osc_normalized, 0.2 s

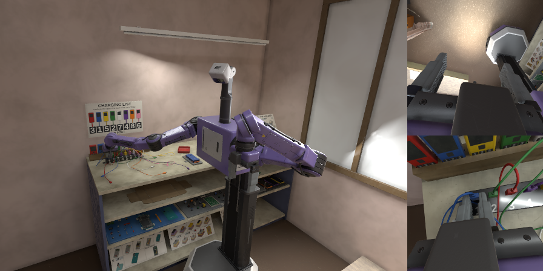R 546 -712 62, 2 -65 -76, -100 0 -3, 15. L 308 463 349, 0 0 -100, 0 -100 0, 94. Base. Camera 827 1034 753, -50 -81 -30, -85 52 4

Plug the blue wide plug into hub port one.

[-0.001, -0.007, -0.049, 0.012, 0.005, 0.000, 1.00, 0.000, 0.000, 0.000, 0.000, 0.000, 0.000, -1.00, 0.000, 0.000, 0.000]
